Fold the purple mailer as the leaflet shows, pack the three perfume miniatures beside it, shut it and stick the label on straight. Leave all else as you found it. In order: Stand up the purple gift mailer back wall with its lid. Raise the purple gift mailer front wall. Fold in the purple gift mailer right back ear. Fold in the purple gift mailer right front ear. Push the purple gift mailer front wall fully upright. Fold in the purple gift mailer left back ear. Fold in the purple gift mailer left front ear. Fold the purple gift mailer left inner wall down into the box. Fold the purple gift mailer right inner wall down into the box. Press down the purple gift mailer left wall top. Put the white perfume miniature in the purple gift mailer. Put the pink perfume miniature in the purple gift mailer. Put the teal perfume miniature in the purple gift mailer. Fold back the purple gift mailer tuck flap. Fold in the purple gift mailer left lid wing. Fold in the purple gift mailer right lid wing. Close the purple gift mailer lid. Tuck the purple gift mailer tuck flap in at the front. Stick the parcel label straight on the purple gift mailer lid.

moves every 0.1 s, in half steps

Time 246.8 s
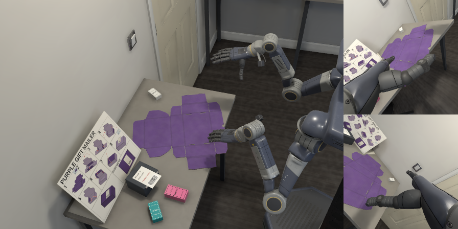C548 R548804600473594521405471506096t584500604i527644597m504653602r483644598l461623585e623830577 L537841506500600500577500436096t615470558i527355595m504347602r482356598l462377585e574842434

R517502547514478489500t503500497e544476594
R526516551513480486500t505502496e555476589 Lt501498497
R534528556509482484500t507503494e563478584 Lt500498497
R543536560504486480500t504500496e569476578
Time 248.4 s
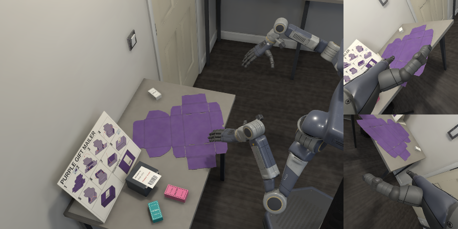C548 R598838642517598505402518488096t614524566i527644597m504653602r483644598l461623585e680811620 L537841506500600500577500436096t618462544i527355595m504347602r482356598l462377585e574842434

R535514511493504495500t502509492e523492501
R524508506t502505493e513496501
Rt501504494e504498500
R503498499500500500500t501502496
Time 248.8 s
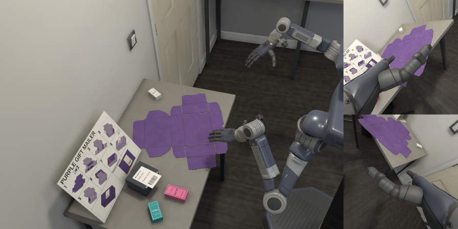C548 R602839643519598502402519489096t616531558i527644597m504653602r483644598l461623585e684810620 L537841506500600500577500436096t618462543i527355595m504347602r482356598l462377585e574842435

Rt500501497
R501500498t500501498
Rt500501498
Rt501501497
Rt501501497
R500498496
Rt500502498
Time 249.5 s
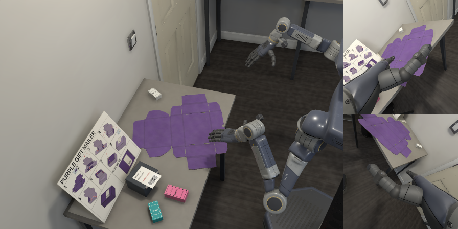C548 R602839643519598502402519489096t617533552i527644597m504653602r483644598l461623585e684810620 L537841506500600500577500436096t618462543i527355595m504347602r482356598l462377585e574842435

Rt500502498
Rt500501498
Rt500501497
B500500501
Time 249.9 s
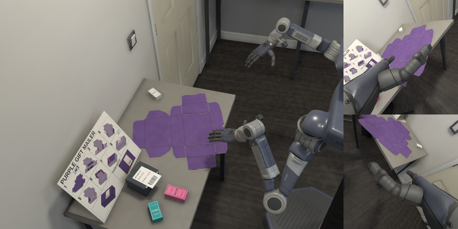C548 R601839643519598502402519489096t617535549i527644597m504653602r483644598l461623585e684810620 L537841506500600500577500436096t618462543i527355595m504347602r482356598l462377585e574842435

Rt501501497 B504498507
Rt501501497 B511495520
Rt501502497 B518491535
B525488548
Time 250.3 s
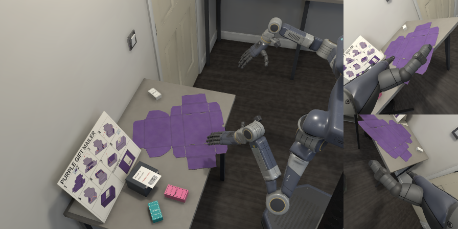C548 R592839643518598504403519483096t618537545i527644597m504653602r483644598l461623585e675810626 L535841503500600500580500441096t618462543i527355595m504347602r482356598l462377585e576842434

Rt500502498 B531486558
Rt500501498 B536484566
B538483571
B539483573
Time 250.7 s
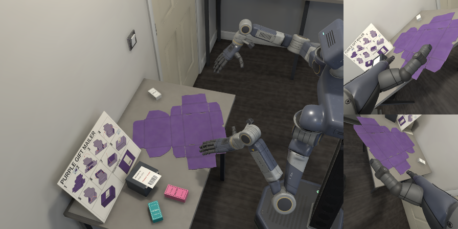C548 R551839642518598507409519462095t618538543i527644597m504653602r483644598l461623585e641810641 L527841493500600500592500460096t618462543i527355595m504347602r482356598l462377585e582842434

B538484572
B535485568
B532486560
B527488550
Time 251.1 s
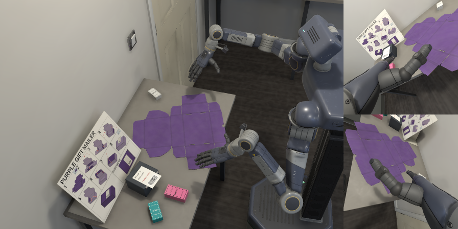C548 R517839632516598511419519445095t618538543i527644597m504653602r483644598l461623585e604810649 L522841481500600500598500479096t618462543i527355595m504347602r482356598l462377585e588842434

B520491539
B512494526
B505497511
hold
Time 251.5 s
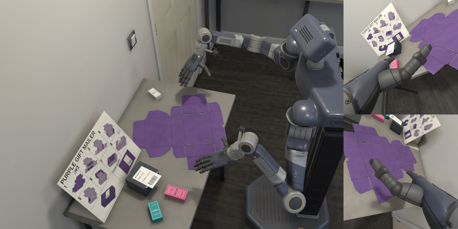C548 R506839627515598512422519440095t618538543i527644597m504653602r483644598l461623585e589810650 L522841477500600500599500485096t618462543i527355595m504347602r482356598l462377585e591842435

hold
hold
hold
hold
